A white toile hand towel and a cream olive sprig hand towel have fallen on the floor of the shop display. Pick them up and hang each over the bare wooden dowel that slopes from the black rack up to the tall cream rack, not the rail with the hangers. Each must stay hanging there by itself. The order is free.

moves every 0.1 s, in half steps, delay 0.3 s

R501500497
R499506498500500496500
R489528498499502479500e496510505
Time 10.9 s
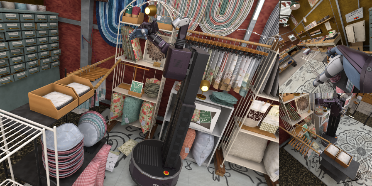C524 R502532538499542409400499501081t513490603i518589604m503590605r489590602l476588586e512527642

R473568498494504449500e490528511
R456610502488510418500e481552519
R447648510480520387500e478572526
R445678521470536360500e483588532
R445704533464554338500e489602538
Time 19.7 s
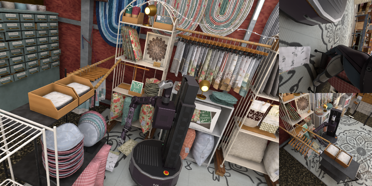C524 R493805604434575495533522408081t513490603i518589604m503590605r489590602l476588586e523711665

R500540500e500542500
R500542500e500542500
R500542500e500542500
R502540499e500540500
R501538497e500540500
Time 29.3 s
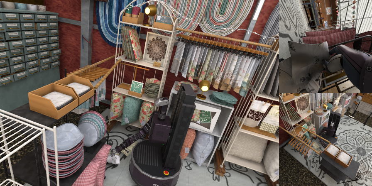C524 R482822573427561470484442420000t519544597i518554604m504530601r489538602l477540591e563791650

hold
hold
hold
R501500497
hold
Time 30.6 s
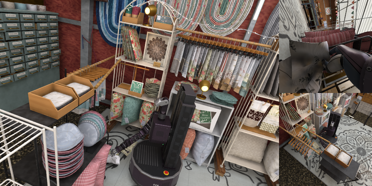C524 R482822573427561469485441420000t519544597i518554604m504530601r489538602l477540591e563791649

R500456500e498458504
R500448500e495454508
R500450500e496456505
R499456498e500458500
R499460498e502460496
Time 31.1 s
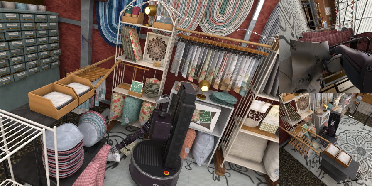C524 R482812573427561469485441421000t519544597i518554604m504530601r489538602l477540591e563781650

R500458500e503460498
R502458499e503460501
R502460499e502462499
R500462500e503462498
R500460500e502460499
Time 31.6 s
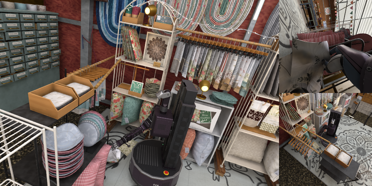C524 R482801573426561469485441421000t519544597i518554604m504530601r489538602l477540591e563772650

R501462497e502462496
R501460497e502460499
R500458500e500460500
R500458500e500460500
R500462500e502462499
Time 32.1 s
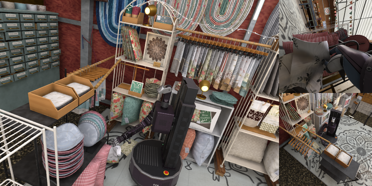C524 R482789572427561469485441421000t519544597i518554604m504530601r489538602l477540591e563759650

R500464500e503462498
R499462498e502460499
R501460497e500460500
R502460499e500460500
R500462500e502462499
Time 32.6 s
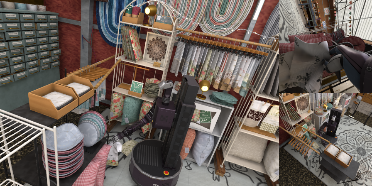C524 R482778573427561469485441421000t519544597i518554604m504530601r489538602l477540591e563748650

R500470500e506466491
R499480498e506474491
Re501486497
R500498500
hold
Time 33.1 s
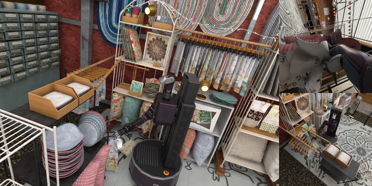C524 R483769573427561469485441421000t519544597i518554604m504530601r489538602l477540591e564738649

hold
hold
hold
R500492500e503494498
R500482500e503484498
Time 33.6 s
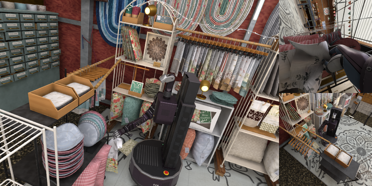C524 R482768573427561469485441421000t519544597i518554604m504530601r489538602l477540591e564738649

R501472497e502474499
R501464497e500466500
R500456500e498458504
R500448500e492452510
R500448500e494454509
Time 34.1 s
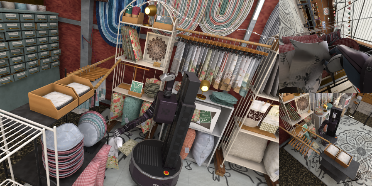C524 R482763573427561469485441421000t519544597i518554604m504530601r489538602l477540591e564732649

R501456497e499458503
R501462497e502462496
R500460500e503460498
R500458500e502458499
R501458497e500458500
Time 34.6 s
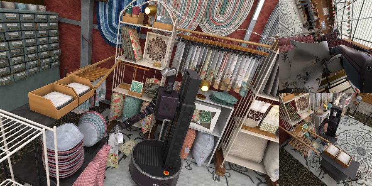C524 R482751573427561469485441421000t519544597i518554604m504530601r489538602l477540591e563720650

R501460497e502460499
R500458500e500460500
R500456500e501458502
R501458497e500458500
R501462497e502460496
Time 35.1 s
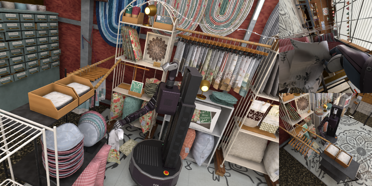C524 R482739573427561469484441421000t519544597i518554604m504530601r489538602l477540591e563709650

R500458500e502458499
R500456500e501456502
R500456500e500458500
R501458497e500460500
R501460497e502462499
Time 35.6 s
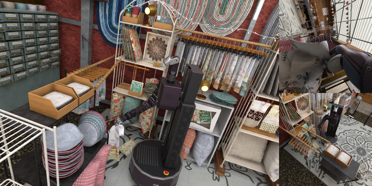C524 R482728573427561469485441421000t519544597i518554604m504530601r489538602l477540591e563697650

R499460498e502462499
R500466500e506464494
R502474499e511466488
R501486497e506478491
R499494498e499492498
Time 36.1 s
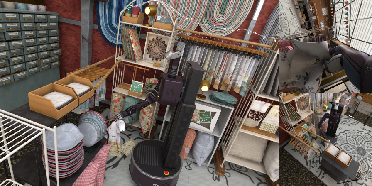C524 R482717573426561469485441421000t519544597i518554604m504530601r489538602l477540591e563687650

Re498500504
hold
hold
hold
hold
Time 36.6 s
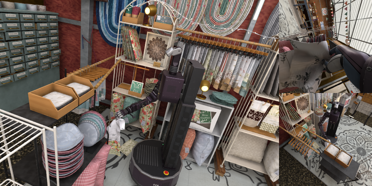C524 R482714573427561469484441421000t519544597i518554604m504530601r489538602l477540591e564684648

hold
hold
hold
hold
hold
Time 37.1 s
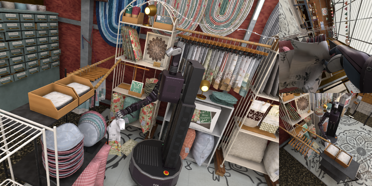C524 R482714573427561469485441421000t519544597i518554604m504530601r489538602l477540591e564684649

hold
R497482502496504500500
R493462507493510500500
R488440510487516499500
R484420512483518499500
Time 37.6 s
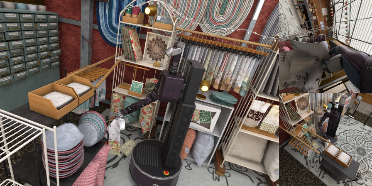C524 R482714573426561469484441421000t519544597i518554604m504530601r489538602l477540591e564684649

R482404516480522498500e491488523
R480396517479524497500e488490515
R479394516479526497500e485492507
R479394516478526500500e481494500
R480392517478526500500
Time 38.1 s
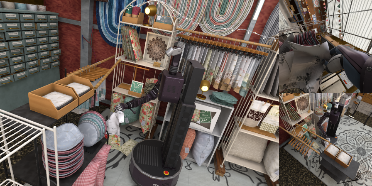C524 R478693577422557474471430434000t519544597i518554604m504530601r489538602l477540591e561681655

R479392518478524500500
R480394520480522498500
R481392522483520499500
R482394523486516500500
R481396526488512500500e436466503
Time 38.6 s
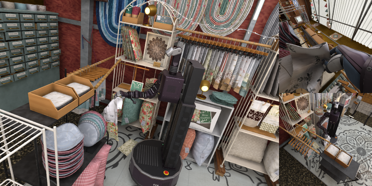C524 R472664583418554481457420458000t520544597i518554604m505530600r489538602l477540591e553679653

R481394529491510501500
R482394531493508500500
R484396531493504500500
R485394533494502502500
R485394536
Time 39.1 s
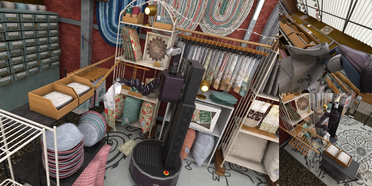C524 R467635590416553485452416474000t520544597i518554604m505530600r489538602l477540591e536669654

R485398536498500501500e452420528
R486396537498498501500
R486396537
R486396537499498503500
R486394537499496503500
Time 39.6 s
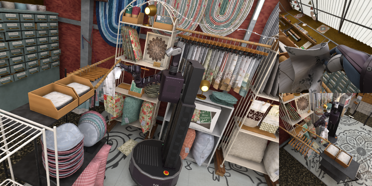C524 R463607600416552484452415478000t520544597i518554604m505530600r489538602l477540591e522649660

R488396536498496501500
R488396536498498501500
R486396537498498501500
R486398537
R483398540498500501500
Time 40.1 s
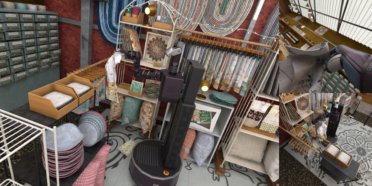C524 R459579611416551481453415477000t520544597i518554604m505529600r489538602l477540591e516628664

R479398542
R474402545496504500500
R466408548493506497500
R458414550494510494500
R455420552495512492500
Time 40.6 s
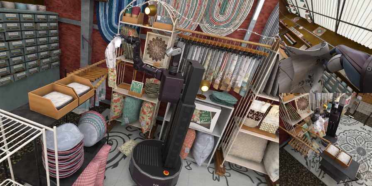C524 R454554622416551480453415477000t520544597i518554604m505529600r489538602l477540591e514611664

R451428553493514493500
R453440549493516493500
R463458535496514493500
R476474522498510497500
R488486510499506498500
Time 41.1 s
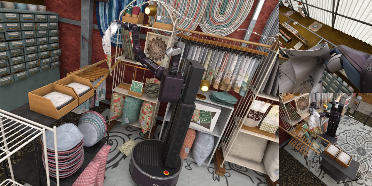C524 R443531637418555483446417487000t520544597i518554604m505529600r489538602l477540591e514588656

hold
hold
hold
hold
hold
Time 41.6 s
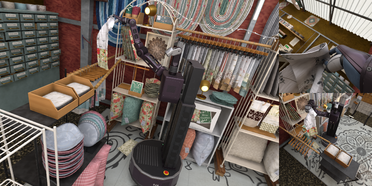C524 R437525643420558487442419493000t520544597i518554604m505529600r489538602l477540591e517576650

R505496497
hold
hold
hold
hold
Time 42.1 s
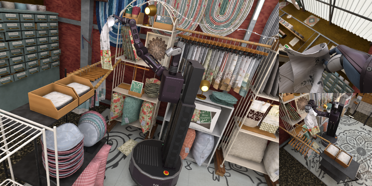C524 R437525643420558487442419493000t520544597i518554604m505529600r489538602l477540591e517576650

hold
hold
hold
hold
hold
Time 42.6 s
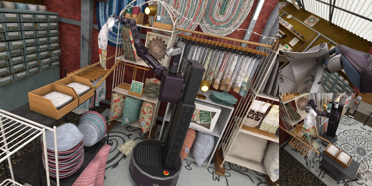C524 R437525643420558487442419493000t520544597i518554604m505529600r489538602l477540591e517576650

hold
hold
hold
hold
hold
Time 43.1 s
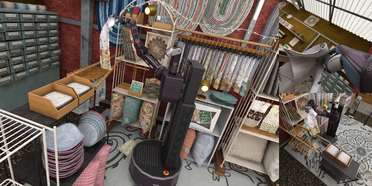C524 R437525643420558487442419493000t520544597i518554604m505529600r489538602l477540591e517576650

hold
hold
hold
hold
hold
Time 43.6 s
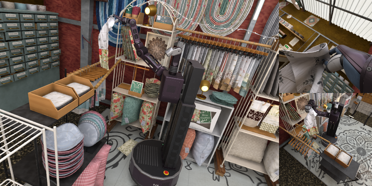C524 R437525643420558487442419493000t520544597i518554604m505529600r489538602l477540591e517576650

hold
hold
hold
hold
hold
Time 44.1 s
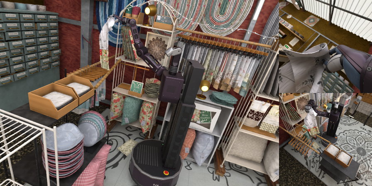C524 R437525643420558487442419493000t520544597i518554604m505529600r489538602l477540591e517576650

hold
hold
hold
hold
hold
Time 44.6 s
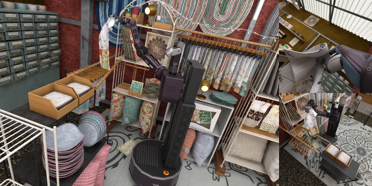C524 R437525643420558487442419493000t520544597i518554604m505529600r489538602l477540591e517576650

hold
hold
hold
hold
hold
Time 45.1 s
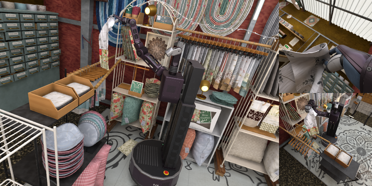C524 R437525643420558487442419493000t520544597i518554604m505529600r489538602l477540591e517576650

hold
hold
hold
hold
hold
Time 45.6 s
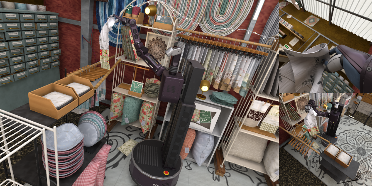C524 R437525643420558487442419493000t520544597i518554604m505529600r489538602l477540591e517576650

hold
hold
hold
hold
hold
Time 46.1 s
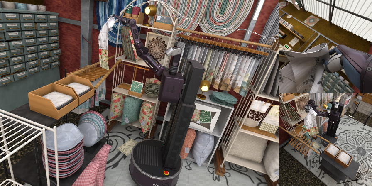C524 R437525643420558487442419493000t520544597i518554604m505529600r489538602l477540591e517576650

hold
hold
hold
hold
hold
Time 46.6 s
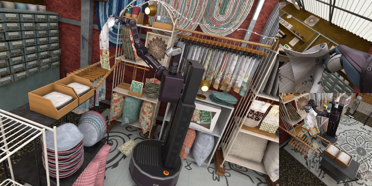C524 R437525643420558487442419493000t520544597i518554604m505529600r489538602l477540591e517576650

hold
hold
hold
hold
hold
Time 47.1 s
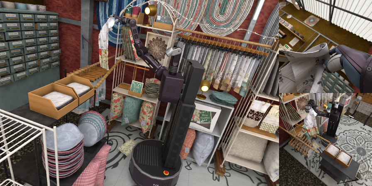C524 R437525643420558487442419493000t520544597i518554604m505529600r489538602l477540591e517576650

hold
hold
hold
hold
hold
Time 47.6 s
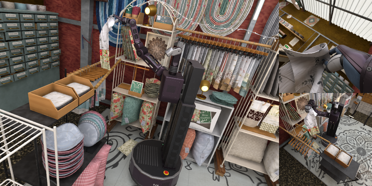C524 R437525643420558487442419493000t520544597i518554604m505529600r489538602l477540591e517576650

hold
hold
hold
hold
hold
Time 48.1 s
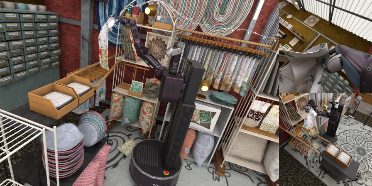C524 R437525643420558487442419493000t520544597i518554604m505529600r489538602l477540591e517576650

R507516496497502502500
R513540494494506506500
R519566497493510507500
R526584496491512508500
R531598492488512508500
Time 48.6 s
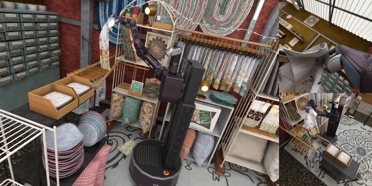C524 R437526643419557487443418494000t520544597i518554604m505529600r489538602l477540591e516579651

R534604490487512506500
R534606490487510506500
R532606491488508503500e525594536
R532606491488508500500e533588533
R533604493490508499500
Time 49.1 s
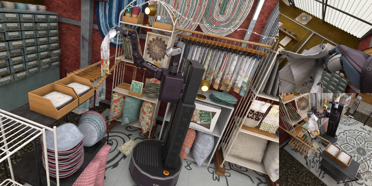C524 R445551641413549492450414509000t520544597i518554604m505529600r489538602l477540591e516613666

R535604492490506499500
R533606493490508499500
R531604492490508499500
R531604492492508498500
R531604492492510495500
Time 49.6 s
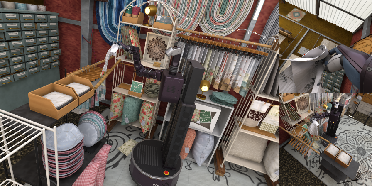C524 R453577640412547493453414520000t520544597i518554604m505529600r489538602l477540591e523632672

R529604493492510495500
R529606493495512496500e561572492
R529604493495512496500e564566488
R530606491496512493500e565564480
R527604490497512492500e565560475
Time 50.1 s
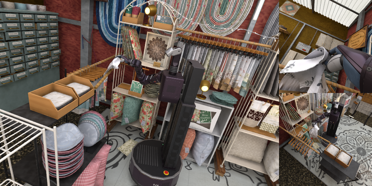C524 R461606638412547496454417531000t520544597i518554604m505529600r489538602l477540591e537654671

R522594493502510492500e559548481
R512582497505508490500e547532489
R505574497509504487500e536516494
R498564497512502485500e526508500
R496548498510500486500e514502503
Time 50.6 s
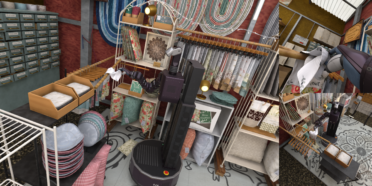C524 R469636637415553505453420538000t520544597i518554604m505529600r489538602l477540591e556672666

R496532498508500490500e506498506
R499514498e502498503
R499504498
R499500498502500499500
hold
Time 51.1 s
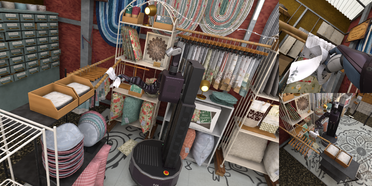C524 R468649637421561511445423532000t520544597i518554604m505529600r489538602l477540591e560673666

hold
hold
hold
hold
R499498498
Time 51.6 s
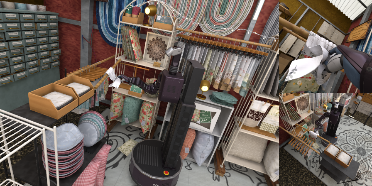C524 R468650637422561511445423532000t520544597i518554604m505529600r489538602l477540591e560673666

hold
R499500498
hold
hold
hold
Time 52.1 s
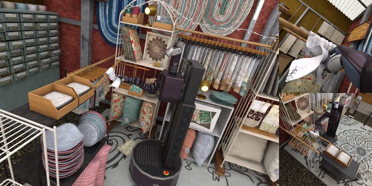C524 R468650637422561511445423532000t520544597i518554604m505529600r489538602l477540591e560673666

hold
hold
hold
hold
hold
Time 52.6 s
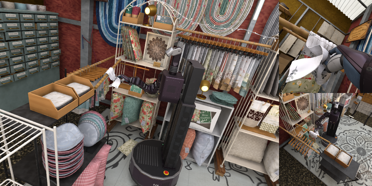C524 R468650637422561511445423532000t520544597i518554604m505529600r489538602l477540591e560673666

hold
hold
hold
hold
hold
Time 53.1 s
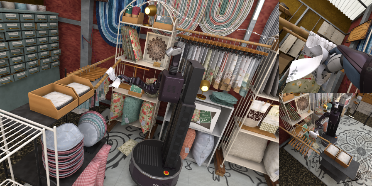C524 R468650637422561511445423532000t520544597i518554604m505529600r489538602l477540591e560673666

hold
hold
Rt498514491i499483493m500501500r500502501l499502501
Rt495498501i499495498m498515505r499509502l497511503
Rt493473508i500513502m498532507r498529502l498525502
